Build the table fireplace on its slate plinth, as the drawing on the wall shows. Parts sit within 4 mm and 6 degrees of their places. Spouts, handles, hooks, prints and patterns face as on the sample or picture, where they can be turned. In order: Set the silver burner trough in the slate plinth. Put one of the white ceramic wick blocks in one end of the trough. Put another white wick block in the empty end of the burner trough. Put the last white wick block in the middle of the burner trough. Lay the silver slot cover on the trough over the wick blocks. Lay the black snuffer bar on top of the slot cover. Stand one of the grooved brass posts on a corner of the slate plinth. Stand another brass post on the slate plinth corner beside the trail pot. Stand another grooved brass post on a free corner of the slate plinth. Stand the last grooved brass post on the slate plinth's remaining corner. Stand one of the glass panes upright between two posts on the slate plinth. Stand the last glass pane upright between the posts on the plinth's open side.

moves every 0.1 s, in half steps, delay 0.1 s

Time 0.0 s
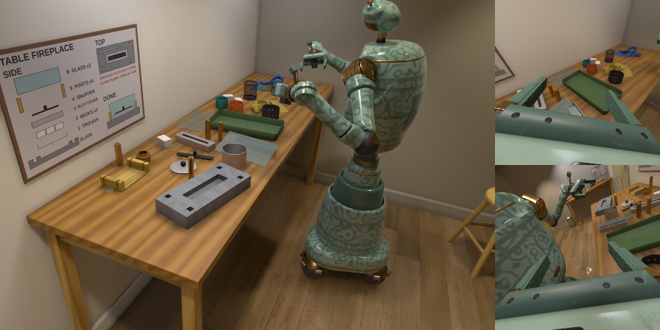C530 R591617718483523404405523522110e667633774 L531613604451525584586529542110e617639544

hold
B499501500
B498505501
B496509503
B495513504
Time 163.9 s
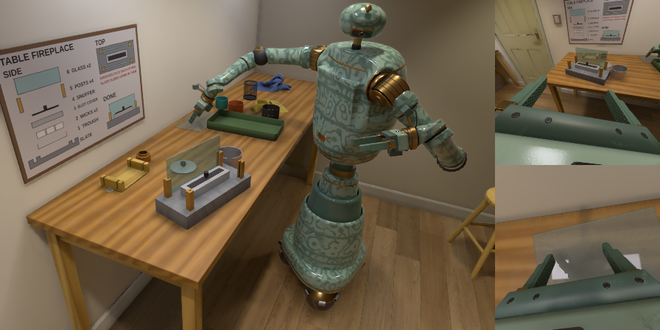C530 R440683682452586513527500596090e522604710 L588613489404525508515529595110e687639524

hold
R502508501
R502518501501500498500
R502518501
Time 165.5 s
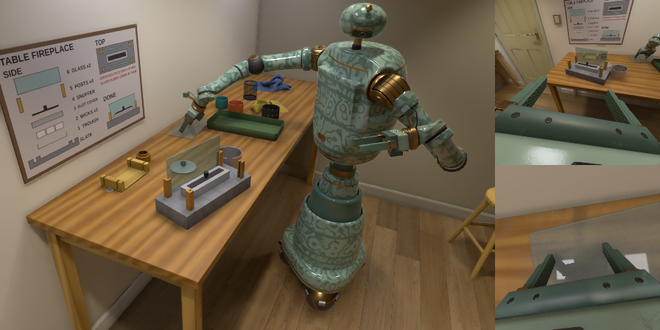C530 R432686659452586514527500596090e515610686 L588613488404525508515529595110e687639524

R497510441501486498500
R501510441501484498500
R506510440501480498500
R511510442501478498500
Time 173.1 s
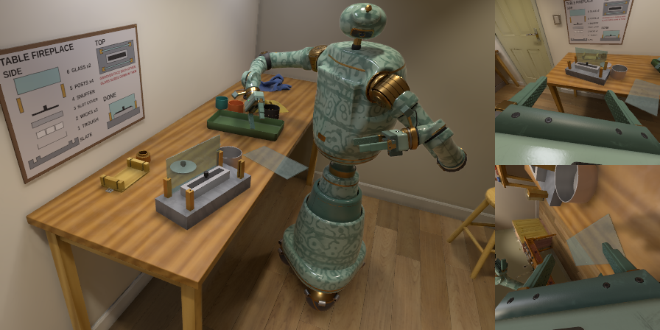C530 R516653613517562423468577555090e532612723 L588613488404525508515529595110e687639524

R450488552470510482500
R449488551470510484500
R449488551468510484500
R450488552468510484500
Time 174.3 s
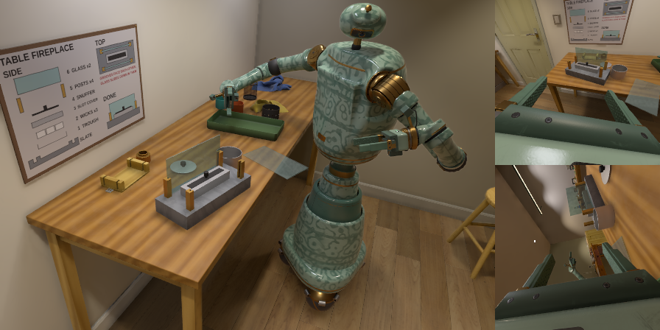C530 R486646644506500400499600500090e543622730 L588613489404525508515529595110e687639524

hold
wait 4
R501500498
hold
hold
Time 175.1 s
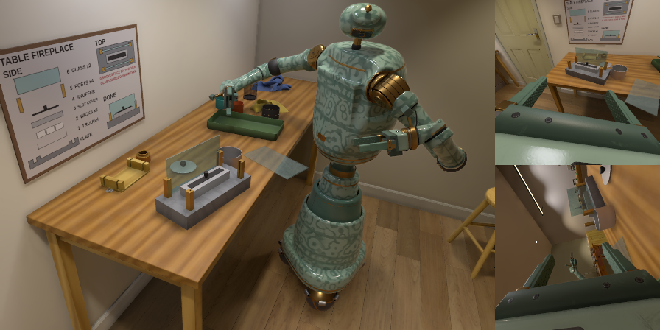C530 R486646644506500400499600500090e543622730 L588613489404525508515529595110e687639524

hold
B500501499
B500504496
B500508492
B500512488
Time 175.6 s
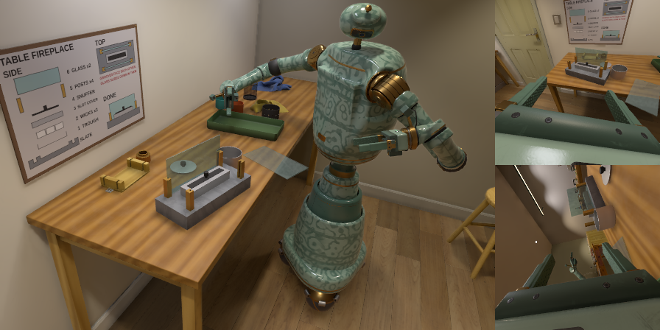C530 R486646644506500400500600500090e544622730 L587613488404525508516529594110e687639523

B500516484
B500520480
B500524476
B500527473
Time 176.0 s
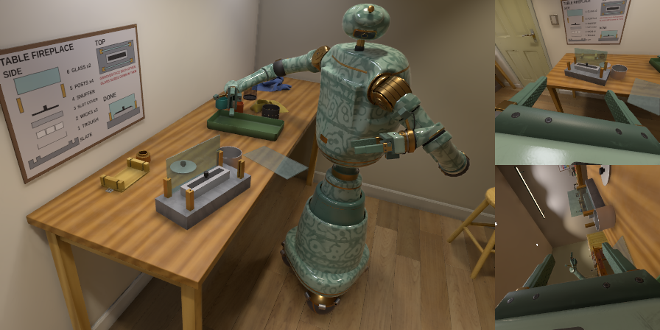C530 R490646644501500400500600500090e552622727 L583613484404525513520529594110e684639514

B500531469
B500535466
B500538462
R501500498 B501540459
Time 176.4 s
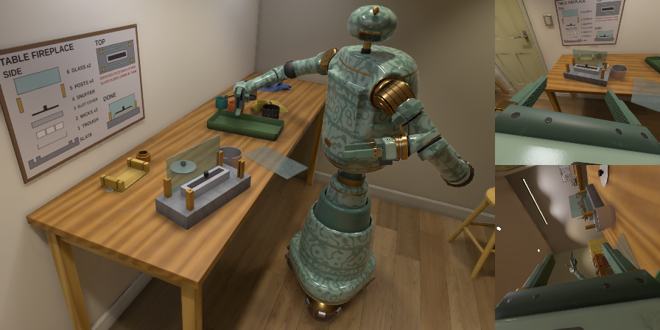C530 R497646644491500400500600500090e567622721 L575613476406525522529529591110e678639497

B501543457
B501546454
B501549452
B501551449
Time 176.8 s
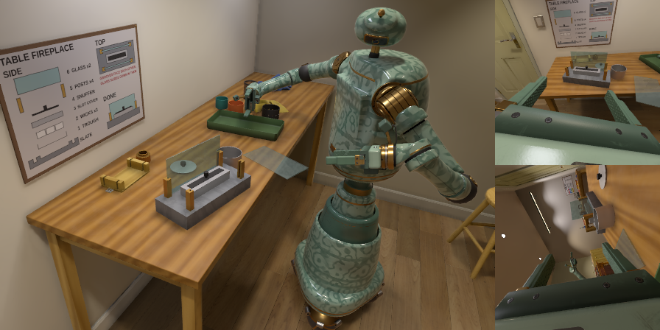C530 R507646643478500402500600500090e586622710 L562613466410525534541529587110e667639473

B501553448
B501554446
B502555445
B502556444
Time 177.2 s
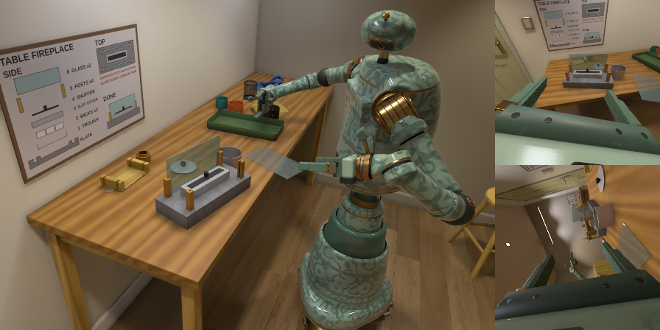C530 R519646640463500407500600500090e608622693 L545613456416525548554529579110e650639446

B501557443
B501557443
B502558442
B502557443
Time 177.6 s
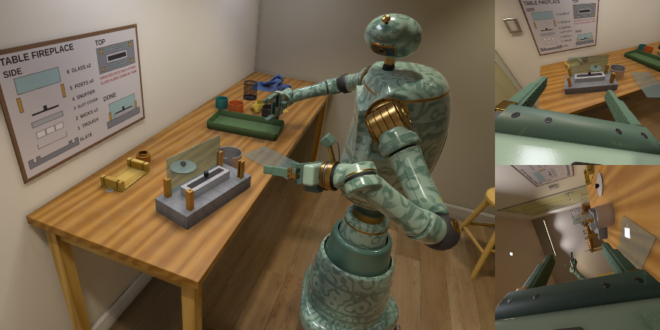C530 R533646633445500416500600501090e633622665 L522613448427525564569529567110e619639415

B502557443
B502556444
B501555445
B501554446
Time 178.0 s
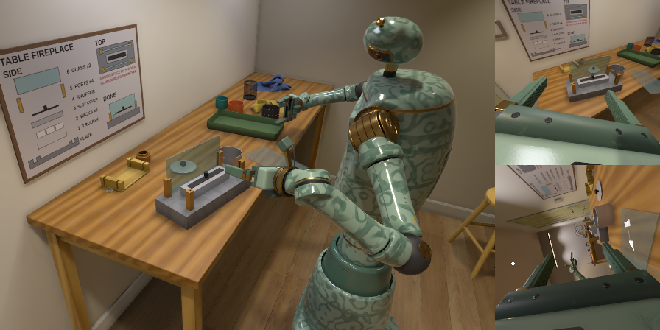C530 R544646625431500427500600501090e648622640 L500613445440525576579529554110e591639395

B501552448
B501550450
B501548453
B501545455
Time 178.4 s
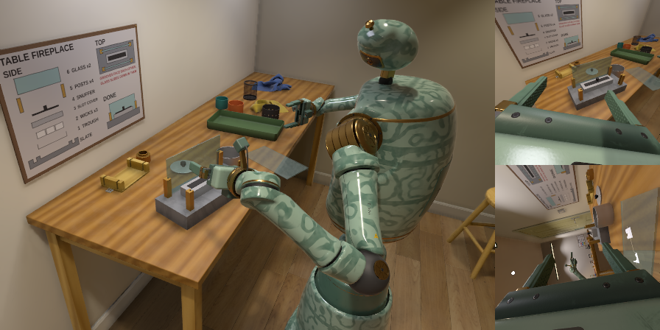C530 R552646617421500439500600501090e657622615 L481613445453525584587529540110e563639382

B501543457
B501540460
B501537463
B500534466
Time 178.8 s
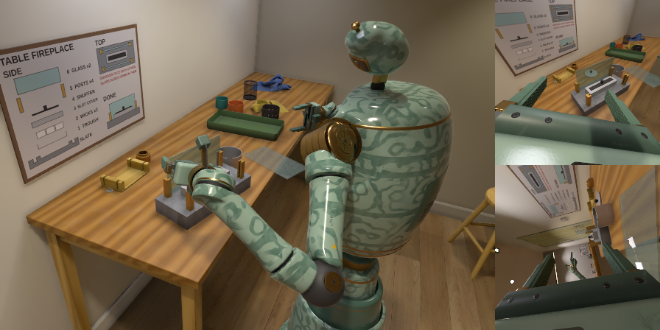C530 R557646610414500449500600501090e661622599 L467613448463525589591529530110e544639377

B500530470
B500526474
B500523477
B500519481
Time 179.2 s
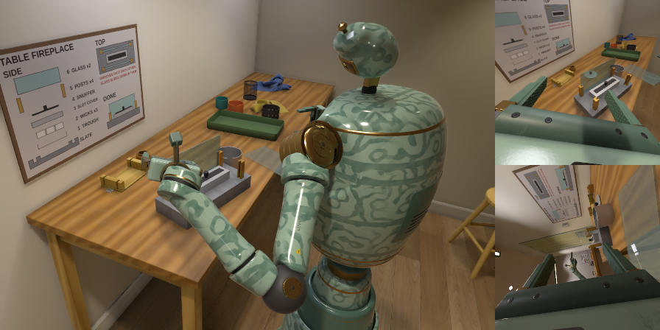C530 R561646603409500458500600501090e663622580 L454613451472525593594529520110e522639372

B500515485
B500511489
B500507493
hold
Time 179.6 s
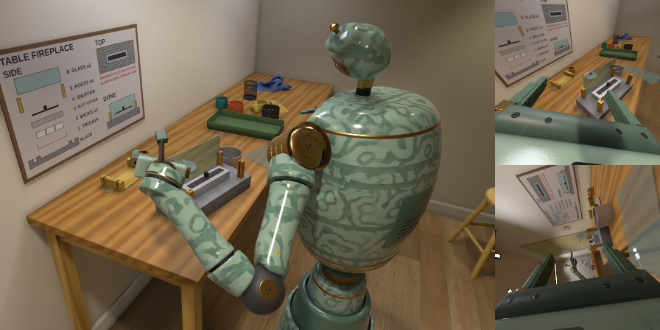C530 R563646600408500461500600501090e663622575 L450613453476525594594529517110e516639372

hold
hold
R504520501500500500460
R507544505500500500460
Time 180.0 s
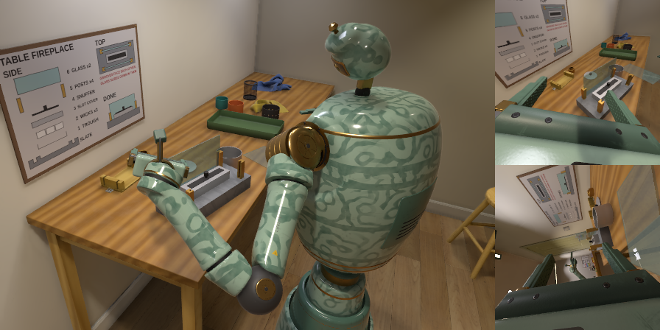C530 R563646600408500462500600501090e663622574 L449613453476525594594529516110e515639372

R508568507500502500460
R508586507500502500475
R509596505499502502500
R507598505
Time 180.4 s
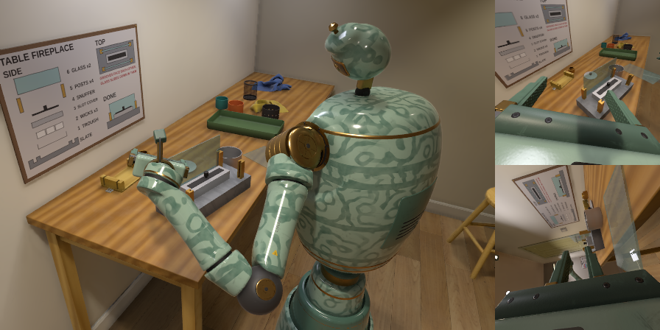C530 R564660601407500463500600500026e659629573 L449613453476525594594529516110e515639371

R504592501500502500500
R501582498
R497562497502502501500
R492544493
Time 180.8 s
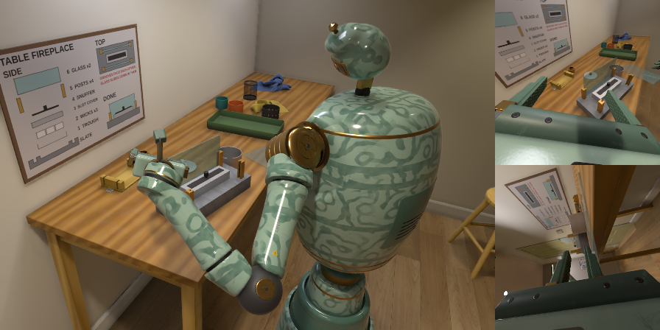C530 R566680602407499464499600500026e648640571 L449613453476525594594529516110e515639371

R487528484501502498500
R478514479
R472504472
R468500466
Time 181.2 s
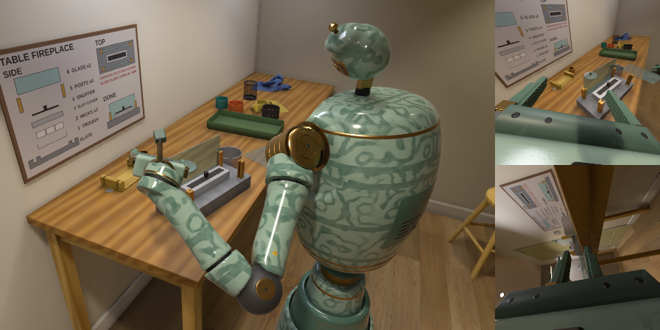C530 R562687599406499465499600501026e644644569 L449613453476525594594529516110e515639371

R466498466
R468498466
R473498470
R481500478
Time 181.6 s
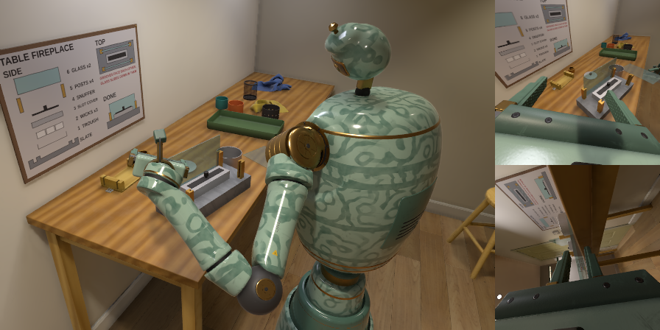C530 R555687592406500465499600501026e645645567 L449613453476525594594529516110e515639371

R490500488
hold
hold
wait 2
R500498500500500500474
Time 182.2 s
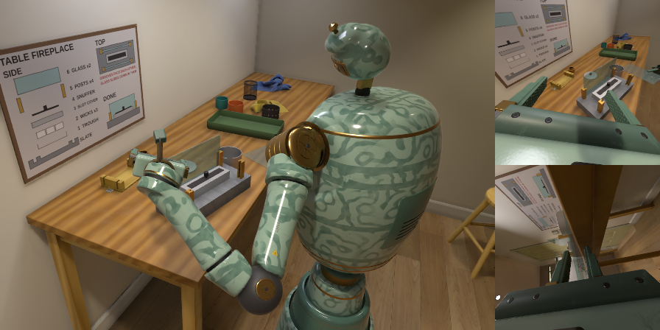C530 R552687588406500465499600501026e646646566 L449613453476525594594529516110e515639372

hold
R500500500
hold
hold
